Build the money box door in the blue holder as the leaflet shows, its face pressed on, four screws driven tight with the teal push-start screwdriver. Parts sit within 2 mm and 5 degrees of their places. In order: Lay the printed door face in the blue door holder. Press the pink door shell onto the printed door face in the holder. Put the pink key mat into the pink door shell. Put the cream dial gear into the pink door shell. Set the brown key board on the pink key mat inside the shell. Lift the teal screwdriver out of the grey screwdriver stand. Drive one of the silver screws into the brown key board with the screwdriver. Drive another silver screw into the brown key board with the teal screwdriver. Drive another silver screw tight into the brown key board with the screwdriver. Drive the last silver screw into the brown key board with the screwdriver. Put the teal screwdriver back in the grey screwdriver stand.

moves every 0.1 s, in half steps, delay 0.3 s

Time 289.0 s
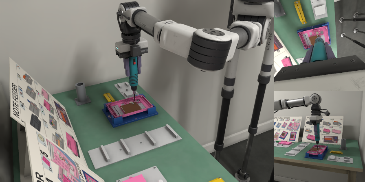C529 R492602473501600501591499541035e541551398

hold
hold
hold
hold
R500500500
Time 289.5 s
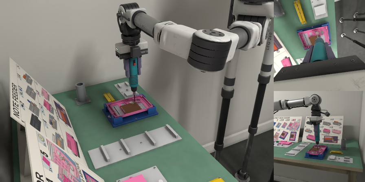C529 R492602473501600501591499541035e541551398

hold
R500500500
R500500500
hold
hold
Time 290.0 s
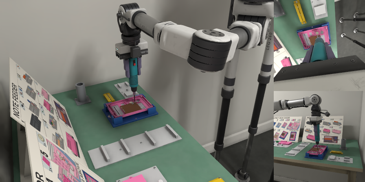C529 R492602473501600501591499541035e541551398

hold
R500502500
hold
R500502500
hold
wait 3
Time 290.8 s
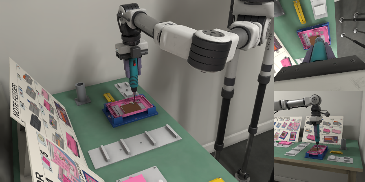C529 R492603473501600500591499541035e541551398

hold
hold
hold
hold
hold
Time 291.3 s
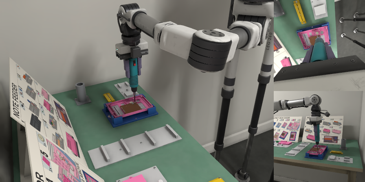C529 R492603473501600500591499541035e541551398

R500504500
R500506500
R500508500
R500510500
R500512500
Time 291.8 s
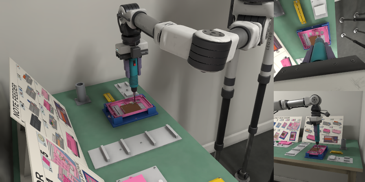C529 R492603473501600500591499541035e541552398

R500514500
hold
hold
hold
hold
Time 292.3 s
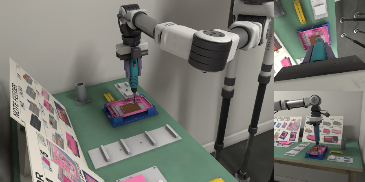C529 R492603473501600501591499541035e541552398

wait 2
R500506500
R498496501
R496482502
R490468507
R468470522
R443482540
R429492553
R424498555
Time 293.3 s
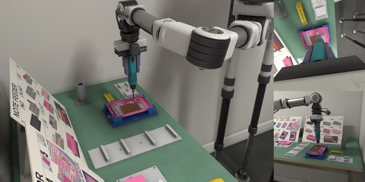C529 R489598476501600501591499541035e538549401

R424500555
R426506552
R443522540
R463538525
R481536512
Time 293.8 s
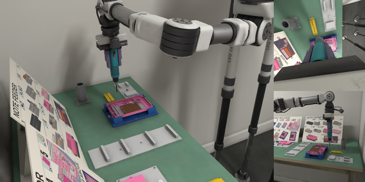C529 R469598490502600500591498541035e522548418

R493524505
R498512501
R500506500
hold
hold
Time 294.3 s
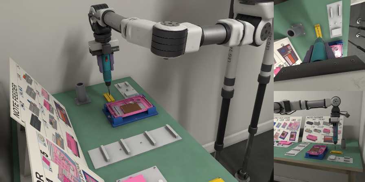C529 R464606493501600500591499541035e519551422

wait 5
R500504500
R498508501
R498508501e498514501
R500504500e498512501
Re500500500
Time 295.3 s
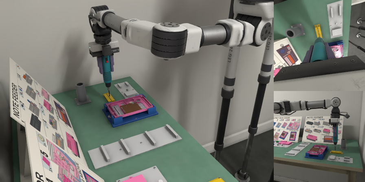C529 R463608493501600500591499541035e519552422

hold
hold
hold
R501498502
hold
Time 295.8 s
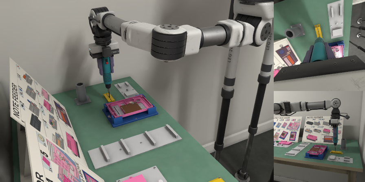C529 R463608494501600500591499541035e519553422

hold
hold
hold
hold
R500500500
hold
R500502500
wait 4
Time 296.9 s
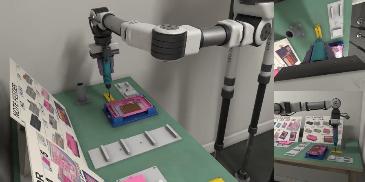C529 R463609494501600500591499541035e519553422

hold
hold
hold
hold
R500496500
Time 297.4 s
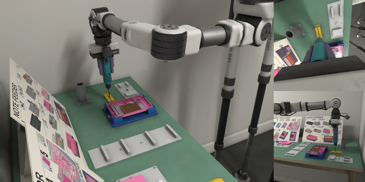C529 R463609494501600500591499541035e519553422

R500494500
R500490500
R500484500
R500470500
R504458494
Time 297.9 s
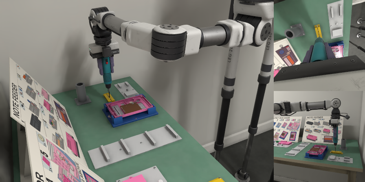C529 R463608494501600500591499541035e519553422

R516452467
R532456438
R544472415
R551490406
R551500402
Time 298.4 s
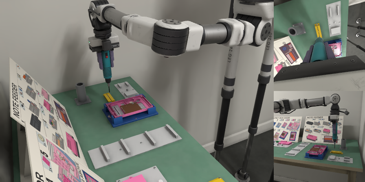C529 R466599489501600500591499541035e523548417

R550500404e573514431
R548500409
R542504421
R526512449
R512520477
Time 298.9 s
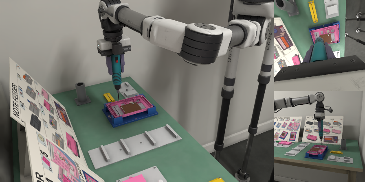C529 R479597464500600501591499541035e543550397

R504518494
R500510500
R500504500
R500500500
hold
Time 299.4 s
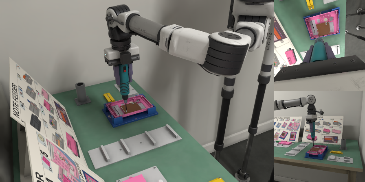C529 R484601455501600501591499541035e549552393

hold
hold
hold
hold
R500500500
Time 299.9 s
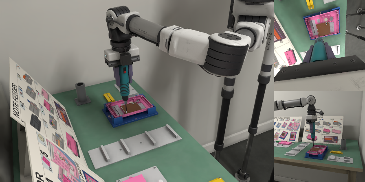C529 R484601455501600501591499541035e549552393

R500502500
R502504499
hold
R500500500
hold
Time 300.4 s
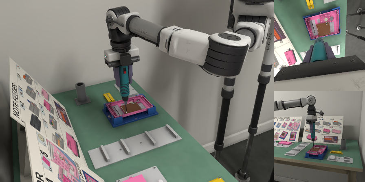C529 R484602455501600501591499541035e549552393

hold
hold
hold
R500500500
hold
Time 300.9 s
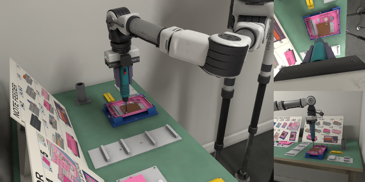C529 R484602455501600501591499541035e549553393

hold
hold
hold
R500500500
hold
R500500500
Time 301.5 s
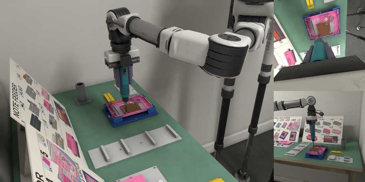C529 R484602455501600501591499541035e549553393

R500502500
hold
hold
hold
hold
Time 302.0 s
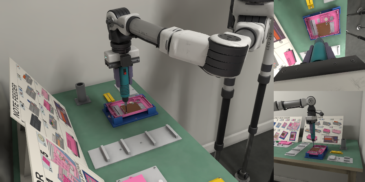C529 R484602454501600501591499541035e549553393

hold
hold
hold
R500500500
hold
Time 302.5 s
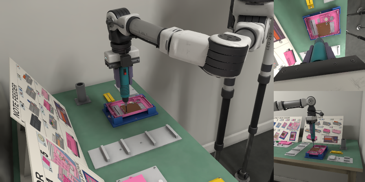C529 R484603454501600501591499541035e549553393

hold
hold
R500504500
R500506500
R500510500
